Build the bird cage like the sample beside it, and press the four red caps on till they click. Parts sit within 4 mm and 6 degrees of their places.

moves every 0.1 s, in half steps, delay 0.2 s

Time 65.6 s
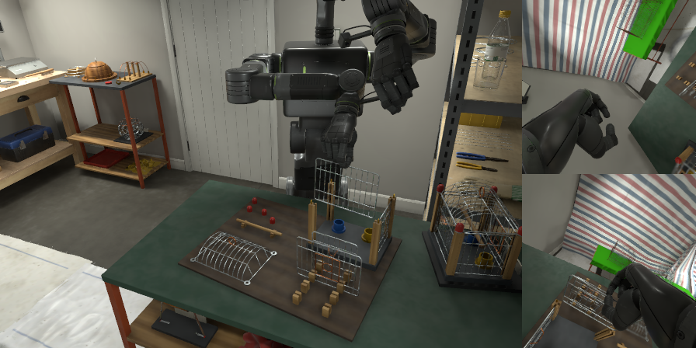C528 R546613472506597478447484417000t518538606i519552608m506544564r490542557l478541552e479573526 L564563436547586480554490584005t517467606i518439608m507456574r490459566l478461560e597545522

R497510499501500497500
R497514497502498495500
R498516496504498494500
R498512496502498495500
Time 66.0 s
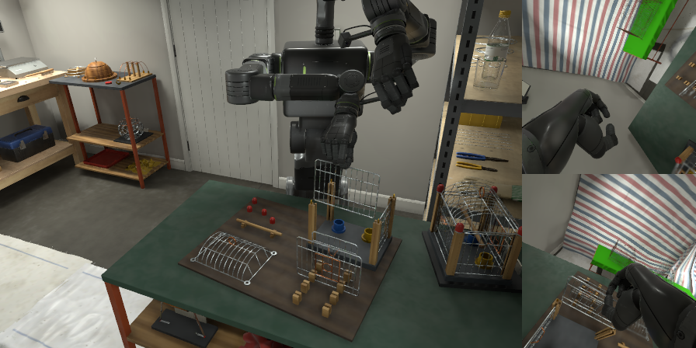C528 R546614472506597479447485417000t518538606i519552608m506544567r490542560l479540554e479573526 L564563436547586480554490584005t517467606i518439608m507456574r490459566l478461560e597545522

hold
hold
Rt500503498
Rt500504498i500497498m500500499
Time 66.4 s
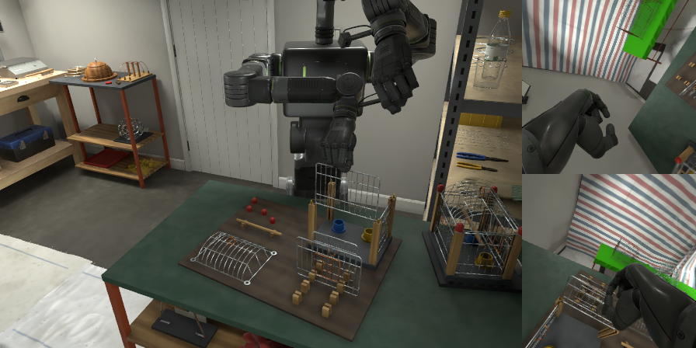C528 R546616472509597480448487416000t518538606i519552608m506544567r490542560l479540554e478575526 L564563436547586480554490584005t517467606i518439608m507456574r490459566l478461560e597545522

Rr500500499l500500499
Rt501505498i501496498m500501498r500501498
R495500498500498500500t501505497m500501498l500501498
Rm500501497r500501498
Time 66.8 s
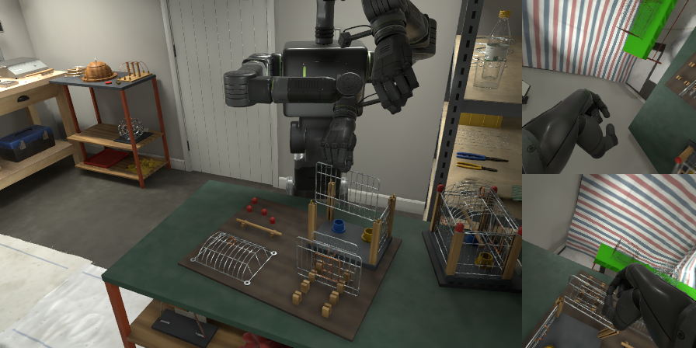C528 R546616472509597480448487416000t517538606i519552608m506544566r490542559l479540553e478575526 L564563436547586480554490584005t517467606i518439608m507456574r490459566l478461560e597545522

R495500498497496499500
hold
R497500497497498499500
hold
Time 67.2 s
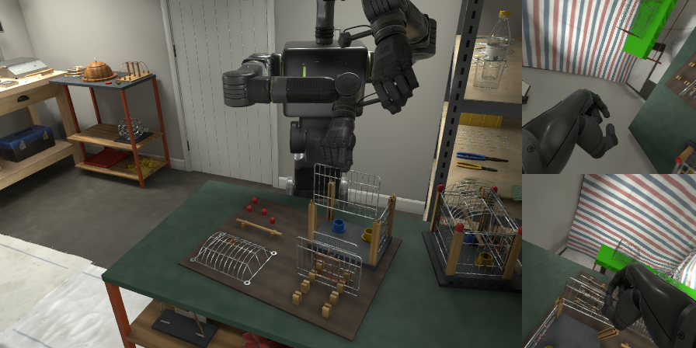C528 R546616472510597479449487415000t518539606i520552608m507545563r490543557l478541552e477575526 L564563436547586480554490584005t517467606i518439608m507456574r490459566l478461560e597545522

hold
R497500499
hold
hold
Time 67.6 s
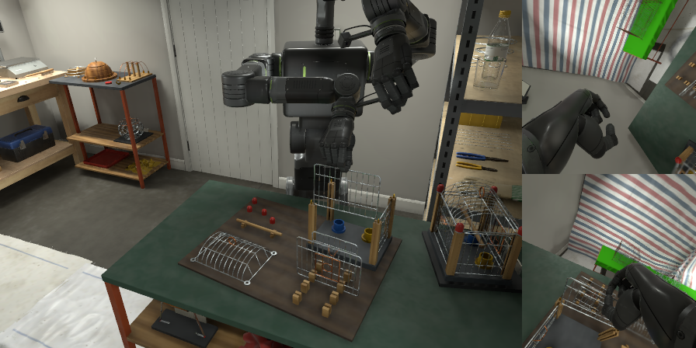C528 R546616471510597478449486415000t518539606i520552608m507545563r490543557l478541552e477575526 L564563436547586480554490584005t517467606i518439608m507456574r490459566l478461560e597545522

R497500499500502500500
R497500499498506501500
R499500498498508501500
R499502498498508501500
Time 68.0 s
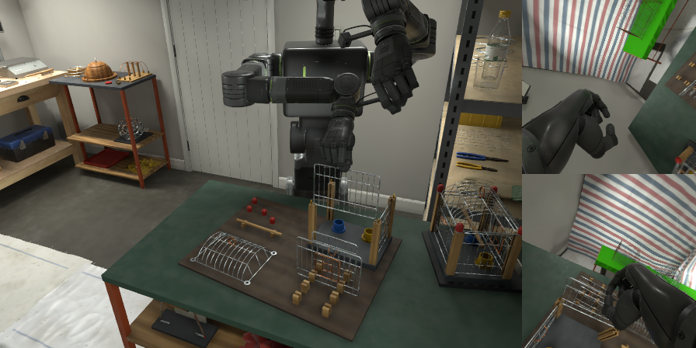C528 R546616472510597478449486415000t518539606i520552608m507545563r490543557l478541552e477575526 L564563436547586480554490584005t517467606i518439608m507456574r490459566l478461560e597545522

hold
R497502499
hold
hold
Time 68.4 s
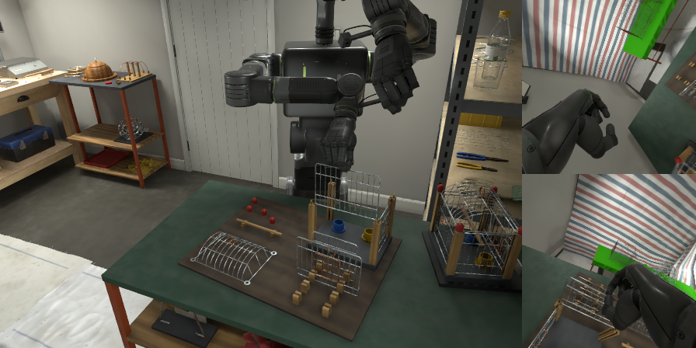C528 R546616472509597476445485418000t518539606i520552608m507545563r490543557l478541552e478575526 L564563436547586480554490584005t517467606i518439608m507456574r490459566l478461560e597545522

R497502499503500501500
R497504499
R497506499
R497510497
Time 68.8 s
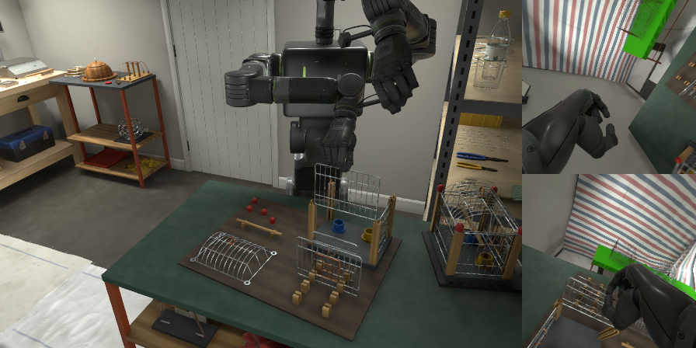C528 R546616472508597477445485418000t518539606i520552608m507545563r490543557l478541552e479575526 L564563436547586480554490584005t517467606i518439608m507456574r490459566l478461560e597545522

R497512497
R497512497
R497510499
hold
